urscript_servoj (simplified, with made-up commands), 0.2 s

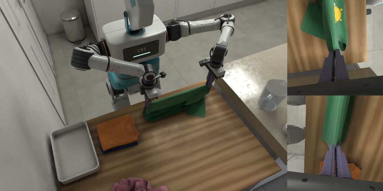R joints 129 17 -119 114 -56 64 -12, 347 -48 944, -4 0 -100, 100 1 -4, 4. L joints 112 76 -102 122 -79 96 -43, 351 336 944, -4 1 -100, -100 -1 4, 4. Torso joints 319. Base. Camera 1042 -337 1952, -59 22 -78, 38 93 -2
right: servoj([2.2523, 0.2917, -2.0798, 1.9835, -0.9843, 1.1209, -0.2063])
right: rq_move(247)
left: servoj([1.9537, 1.3190, -1.7886, 2.1309, -1.3858, 1.6831, -0.7522])
left: rq_move(247)
set_torso([0.319])
set_base([0.000, 0.000, 0.0000])

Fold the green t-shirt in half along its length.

right: servoj([2.2121, 0.2852, -2.0904, 1.9222, -0.9851, 1.1375, -0.2538])
right: rq_move(245)
left: servoj([1.9743, 1.2722, -1.8556, 2.0700, -1.3847, 1.6500, -0.7771])
left: rq_move(243)
